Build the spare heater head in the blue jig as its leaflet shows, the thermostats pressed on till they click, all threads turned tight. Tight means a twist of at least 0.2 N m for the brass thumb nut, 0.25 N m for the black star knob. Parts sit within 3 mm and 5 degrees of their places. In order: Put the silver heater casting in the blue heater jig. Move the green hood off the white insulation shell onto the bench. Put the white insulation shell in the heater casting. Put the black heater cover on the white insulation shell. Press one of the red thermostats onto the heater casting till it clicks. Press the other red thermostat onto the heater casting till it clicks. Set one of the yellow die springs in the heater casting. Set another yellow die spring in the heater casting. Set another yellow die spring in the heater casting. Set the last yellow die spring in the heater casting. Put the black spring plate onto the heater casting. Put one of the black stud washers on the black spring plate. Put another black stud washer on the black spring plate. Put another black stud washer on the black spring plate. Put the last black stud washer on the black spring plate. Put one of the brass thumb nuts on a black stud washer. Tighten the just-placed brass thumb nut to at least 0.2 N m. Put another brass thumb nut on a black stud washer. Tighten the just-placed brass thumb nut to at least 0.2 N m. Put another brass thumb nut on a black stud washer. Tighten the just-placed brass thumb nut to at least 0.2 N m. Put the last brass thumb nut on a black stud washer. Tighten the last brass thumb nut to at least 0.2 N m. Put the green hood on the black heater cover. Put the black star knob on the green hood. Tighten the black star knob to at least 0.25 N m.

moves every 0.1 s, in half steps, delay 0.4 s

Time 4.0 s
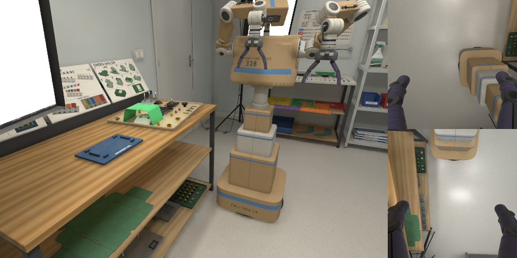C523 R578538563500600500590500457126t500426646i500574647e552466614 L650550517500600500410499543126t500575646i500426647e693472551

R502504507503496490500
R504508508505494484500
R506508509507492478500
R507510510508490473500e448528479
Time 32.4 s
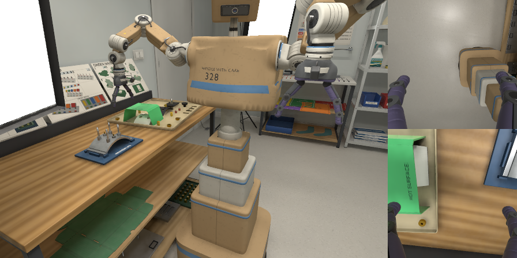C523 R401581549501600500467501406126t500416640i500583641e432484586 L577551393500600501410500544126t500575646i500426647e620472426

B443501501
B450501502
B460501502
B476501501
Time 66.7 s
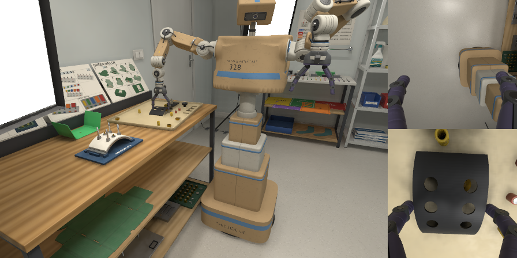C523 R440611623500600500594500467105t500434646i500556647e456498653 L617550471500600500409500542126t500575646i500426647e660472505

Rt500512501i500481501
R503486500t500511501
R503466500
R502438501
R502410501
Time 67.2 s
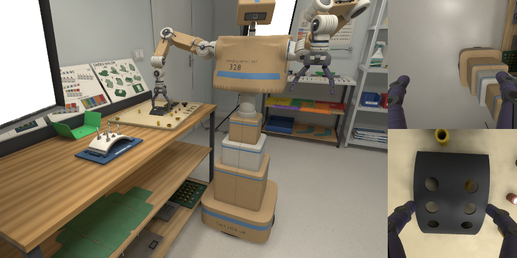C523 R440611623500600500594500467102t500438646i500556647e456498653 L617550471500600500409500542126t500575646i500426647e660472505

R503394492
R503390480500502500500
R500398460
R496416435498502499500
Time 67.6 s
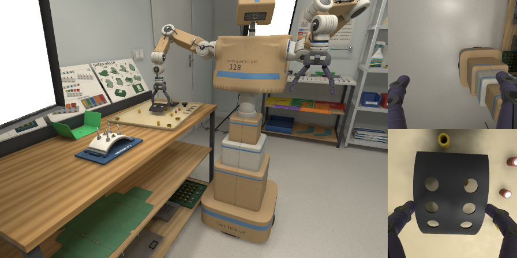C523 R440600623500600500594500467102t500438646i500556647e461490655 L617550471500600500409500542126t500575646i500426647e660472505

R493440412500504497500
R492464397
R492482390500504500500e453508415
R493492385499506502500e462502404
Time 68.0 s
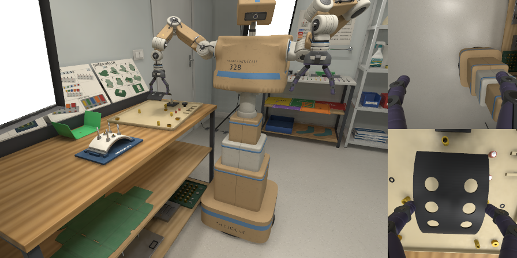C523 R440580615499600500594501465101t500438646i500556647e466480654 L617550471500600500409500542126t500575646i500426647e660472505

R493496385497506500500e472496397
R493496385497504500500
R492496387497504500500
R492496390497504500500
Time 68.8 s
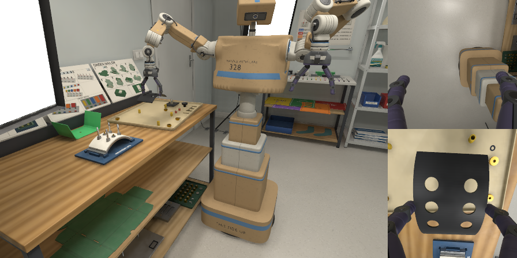C523 R435576567500600501591500459101t500438646i500556647e456479615 L617550471500600500409500542126t500575646i500426647e660472505

R500496497
hold
hold
hold
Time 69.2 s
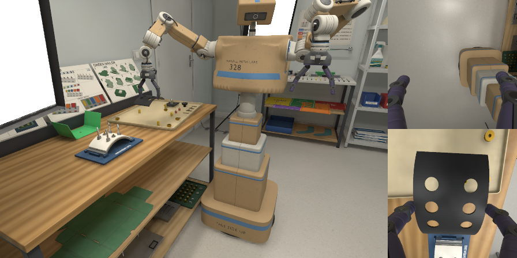C523 R435576559500600500591500458101t500438646i500556647e457480605 L617550471500600500409500542126t500575646i500426647e660472505

hold
R501496506
hold
hold
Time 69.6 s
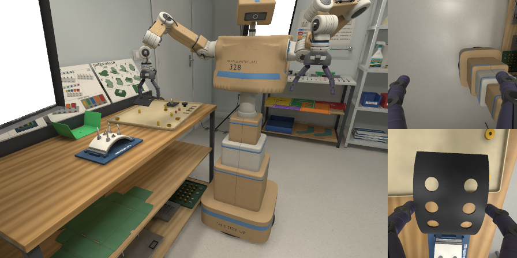C523 R435576558499600500591500458101t500438646i500556647e457480605 L617550471500600500409500542126t500575646i500426647e660472505

hold
Rt500512501i500483500
B502500500
B507500500
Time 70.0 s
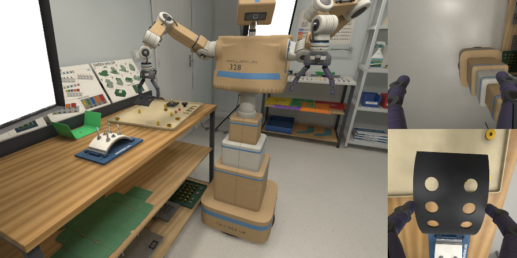C523 R435576559499600500591500458101t500438646i500556647e457480606 L617550471500600500409500542126t500575646i500426647e660472505

B513500500
B519500500
B524500500
B529500499
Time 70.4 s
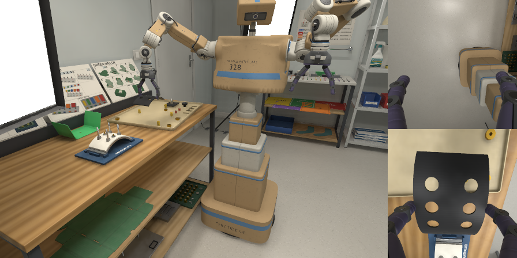C523 R434575558499600500591500458101t500438646i500556647e456480604 L617550471500600500409500542126t500575646i500426647e660472504

B533500499
B537500499
B541500500
B543500500
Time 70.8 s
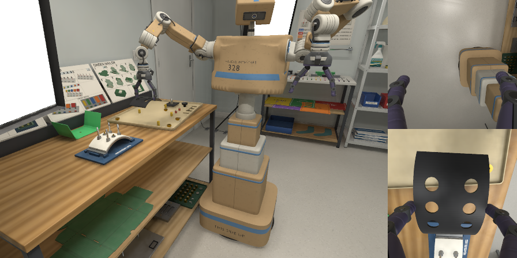C523 R429576548499600500591500458101t500438646i500556646e452480596 L612550460500600500409500542126t500575646i500426647e655472495

B544500499
B546500499
B548500500
R502496501 B548500500
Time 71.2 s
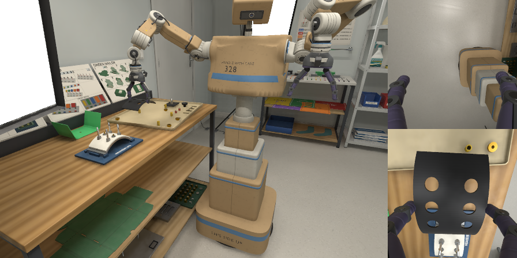C523 R423576535499600500591500458101t500438646i500556646e445480581 L605550447500600500409500543126t500575646i500426647e648472480

B547500499
B546500499
B544500499
B542500499
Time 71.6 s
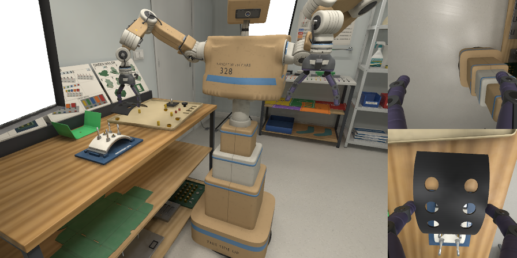C523 R415576517499600500591500458101t500438646i500556646e437480564 L597550429500600500410500543126t500575646i500426647e640472463

B538500500
B535500500
B530500500
B525500500
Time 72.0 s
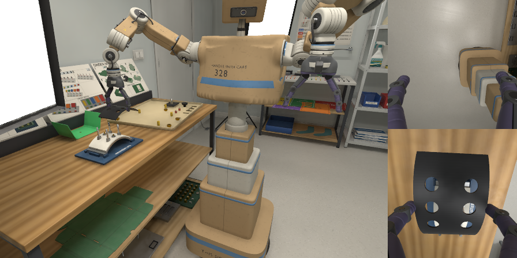C523 R407576501499600500590500457101t500438646i500556646e429480548 L589550412500600500410500543126t500575646i500426647e632472446

B521500500
B515500499
B510500499
hold
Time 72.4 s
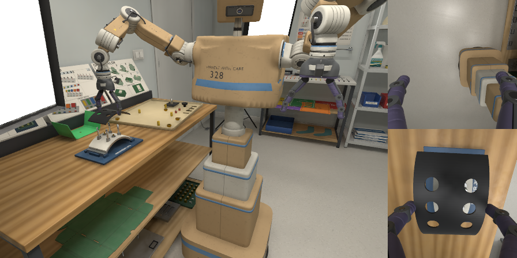C523 R401576490499600500590500457101t500438646i500556646e423480537 L583550401500600500410500543126t500575646i500426647e627472435

hold
hold
hold
hold
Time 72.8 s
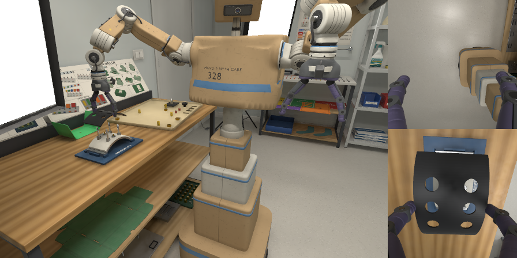C523 R399576486499600500590500457101t500438646i500556646e421480533 L581550396500600500410500543126t500575646i500426647e625472430

R503512500501500498500
R506530499
R506556499501500498500
R506572499501500498500
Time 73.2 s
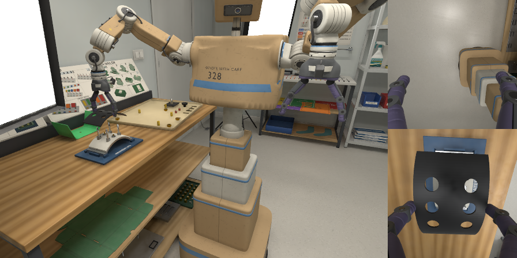C523 R399576486499600500590500457101t500438646i500556646e421480532 L581550397500600500410500543126t500575646i500426647e624472430

R504578501
R502570501
R502552501
R503530502
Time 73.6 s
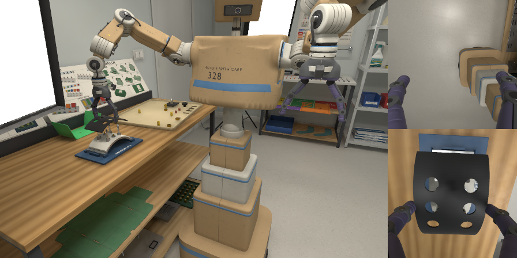C523 R400587485501600501590500457101t500438646i500556646e419485528 L581550397500600500410500543126t500575646i500426647e624472430

R503514502
hold
hold
hold
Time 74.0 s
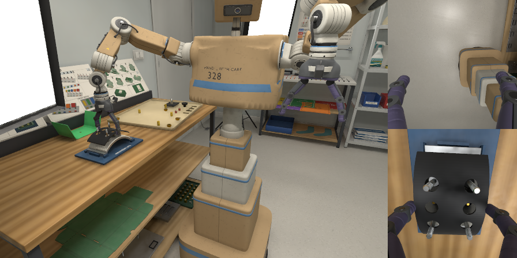C523 R400599485501600501590500457101t500438646i500556646e417492525 L581550397500600500410500543126t500575646i500426647e624472430

hold
hold
R503496500
hold
Rt500513502i500484501
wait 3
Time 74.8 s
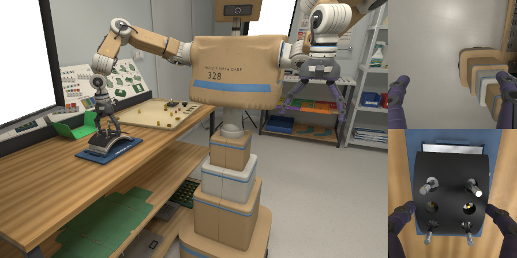C523 R400599485501600501590500457101t500438646i500557647e417493525 L581550397500600500410500543126t500575646i500426647e624472430

R502498504
R504502505499500502500
R504506505
R503506502
R502508501
R502508501
R502508501
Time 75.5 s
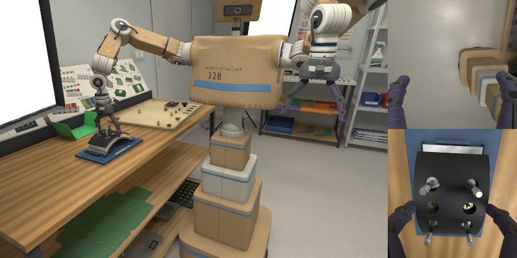C523 R400600486500600501590500457101t500439646i500557647e416493526 L581550397500600500410500543126t500575646i500426647e624472430

R502504501
Ri500482500
R503500502
hold
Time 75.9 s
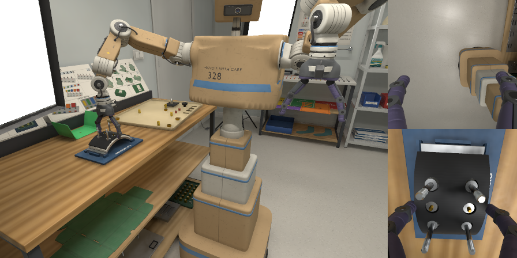C523 R400602486500600501590500457101t500439646i500557647e416495525 L581550397500600500410500543126t500575646i500426647e624472430

Ri500484501
R502496501
hold
Ri500483501
hold
R502496501
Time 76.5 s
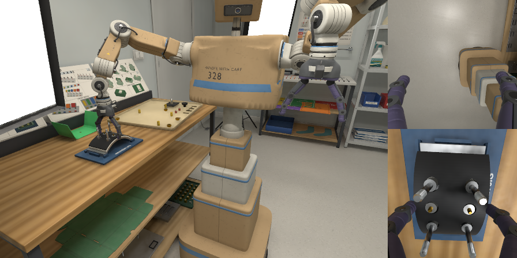C523 R400603486500600501590500457101t500438646i500557646e416495525 L581550397500600500410500543126t500575646i500426647e624472430

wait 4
Rt500506501i500491501
Rt500499500i500500501
Rt500498500i500502500
Rt500496500i500504500
Rt500492500i500510500
Rt500494500
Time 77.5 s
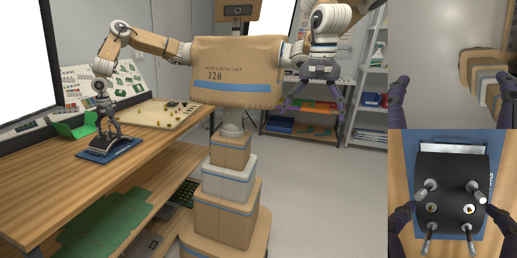C523 R400603486500600501590500457103t500438646i500558646e416495525 L581550397500600500410500543126t500575646i500426647e624472430

Rt500499500i500506500
Ri500501500
R503488502i500499500
R503474502
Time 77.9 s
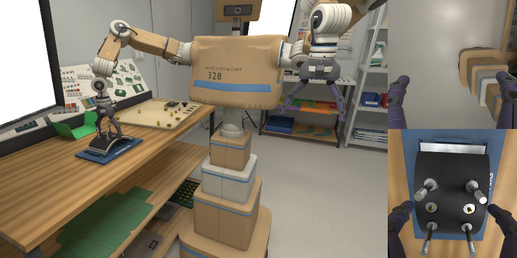C523 R400603486500600501590500457121t500430646i500568646e416495525 L581550397500600500410500543126t500575646i500426647e624472430

R502450501
R502428501
R507422510
R517430528
R529448549t500511500i500488500
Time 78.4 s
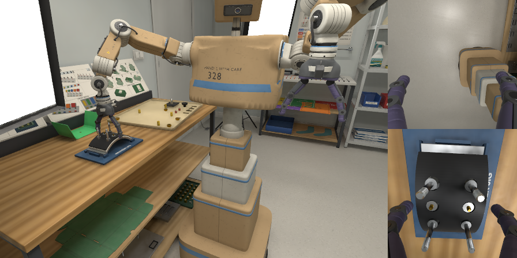C523 R400598485500600500590500457118t500432646i500567647e417492526 L581550397500600500410500543126t500575646i500426647e624472430

R542462571500502500500
R549476584t500510500i500488500
R551488588t500506500i500488500
R546496579501500498500t500505500i500488500
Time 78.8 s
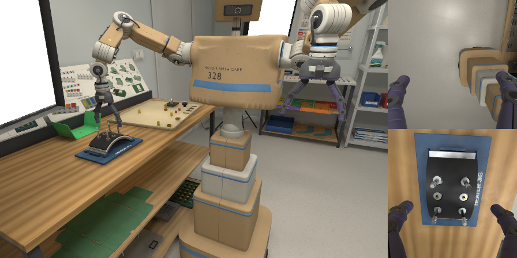C523 R402585489500600500590500457118t500432646i500567647e419483536 L581550397500600500410500543126t500575646i500426647e624472430

R534498558t500505500i500488500
R521498536t500506500i500488500
R512498517t500508500i500488500
R505498506t500509500i500488500
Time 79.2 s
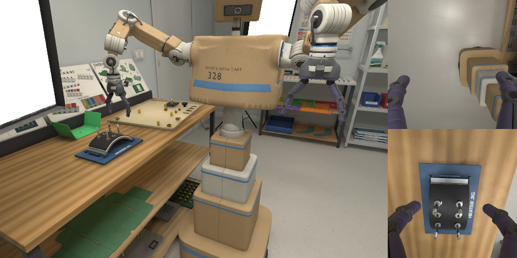C523 R412581505500600499590500457089t500445646i500551647e419483555 L581550397500600500410500543126t500575646i500426647e624472430

Rt500509500i500488500
Rt500508500i500488500
Rt500511500i500495500
Rt500512500i500495500
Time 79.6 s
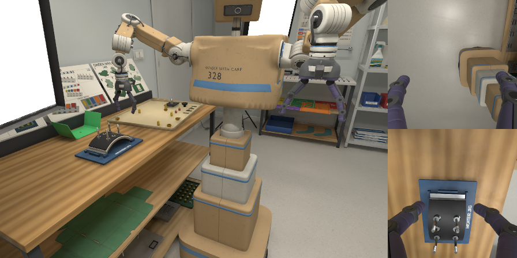C523 R415581512500600499590500456067t500453646i500537647e419484560 L581550397500600500410500543126t500575646i500426647e624472430

Rt500512500i500496500
R502496504t500501499i500497499
Rt500504499i500491498
Rt500502500i500499500
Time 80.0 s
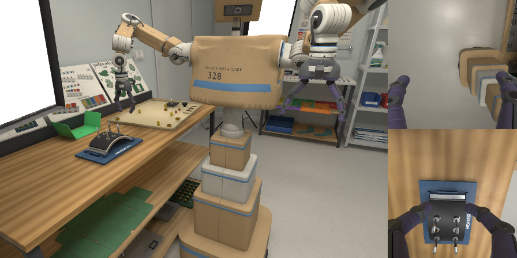C523 R415581512500600500590500456044t500465646i500526647e419484560 L581550397500600500410500543126t500575646i500426647e624472430

Rt500507499i500495499
Rt500503500i500503501
Ri500498500 B495500500
Rt500501501i500503501 B487500500
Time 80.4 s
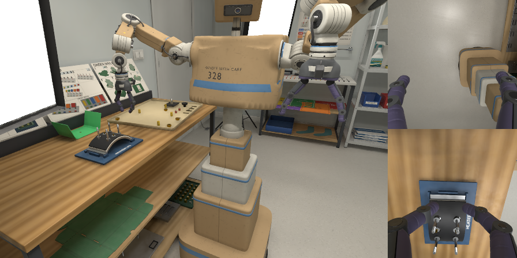C523 R415581512500600500590500456029t500473646i500519646e419484560 L581550397500600500410500543126t500575646i500426647e624472430

B478500500
B469500500
B461500500
B452500500
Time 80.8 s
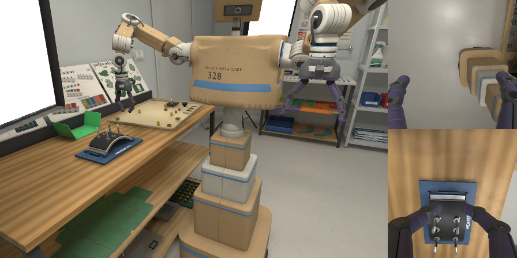C523 R416581513501600500590500456026t500476646i500519646e420484562 L582551398500600501410500543126t500575646i500426647e625472432

B445500500
B438500500
B434501500
B431501500
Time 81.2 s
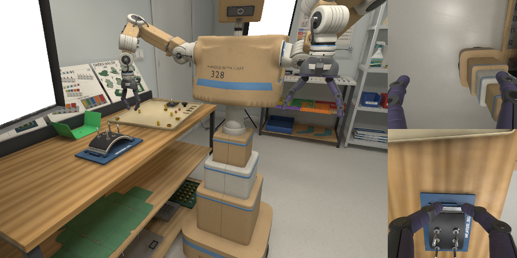C523 R422581525500600500590500456027t500477646i500521647e427484576 L587550410500600500410500543126t500575646i500426647e632472446

B428500500
B427500500
B428500500
B429500500
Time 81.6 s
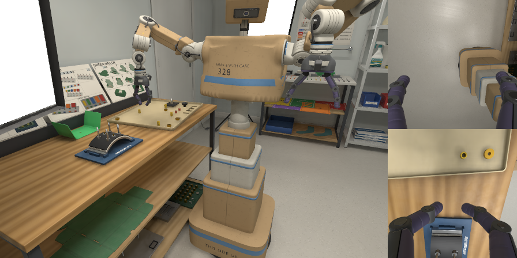C523 R433581549500600500590500456027t500477646i500521647e439484600 L599550434500600500410500543126t500575646i500426647e644472470

B430500500
B434500500
B440500500
B446500500
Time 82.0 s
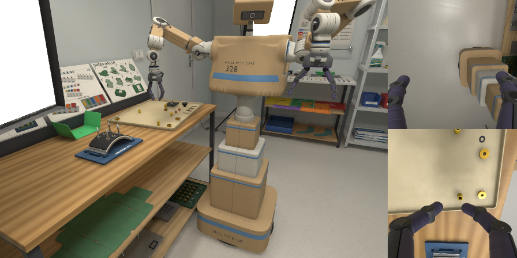C523 R446581576500600500590500456027t500477646i500521647e452484627 L612550461500600500410500543126t500575646i500426647e657472497

B451501500
B460501500
R503498500 B468500500
B477500500
